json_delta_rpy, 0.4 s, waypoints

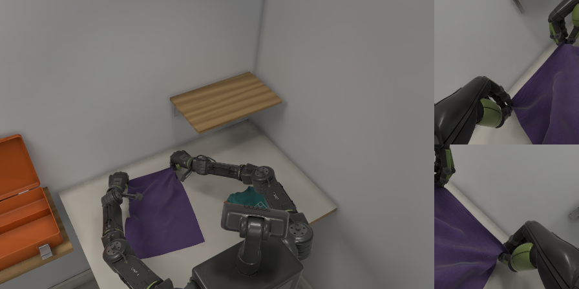R 761 -143 39, 42 10 -90, 87 24 43, 0, tips 16 39 125, 21 51 126, 4 46 125, -13 47 122, -28 49 110. L 770 92 43, 40 -23 -89, -77 44 -46, 0, tips 14 -46 121, 22 -57 125, 4 -55 123, -13 -53 122, -28 -55 109. Base. Camera -386 420 1429, 59 -41 -70, -54 -84 5

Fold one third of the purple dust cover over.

{"right": {"position": {"x": -25.4, "y": 9.0, "z": 42.2}, "rotation": {"roll": 0.0, "pitch": 0.7, "yaw": -3.5}, "thumb": {"thumb_x": 1.5, "thumb_y": 22.2, "thumb_z": -9.4}, "index": {"index_x": -1.3, "index_y": -13.4, "index_z": -5.1}, "middle": {"middle_x": 0.6, "middle_y": -5.2, "middle_z": -2.8}, "ring": {"ring_x": 0.0, "ring_y": -0.3, "ring_z": 0.0}, "little": {"little_x": 0.1, "little_y": 0.4, "little_z": -0.4}}, "left": {"position": {"x": -6.9, "y": 5.6, "z": 39.9}, "rotation": {"roll": 0.3, "pitch": 0.4, "yaw": 3.0}, "thumb": {"thumb_x": 2.7, "thumb_y": -9.5, "thumb_z": -4.6}, "index": {"index_x": -1.9, "index_y": 9.6, "index_z": -3.1}, "middle": {"middle_x": 0.1, "middle_y": 0.3, "middle_z": -0.2}, "ring": {"ring_x": 0.0, "ring_y": 0.1, "ring_z": 0.0}, "little": {"little_x": 0.1, "little_y": 0.0, "little_z": 0.0}}, "base": {"forward": 0.0, "left": 0.2, "turn_left": 0.0}}
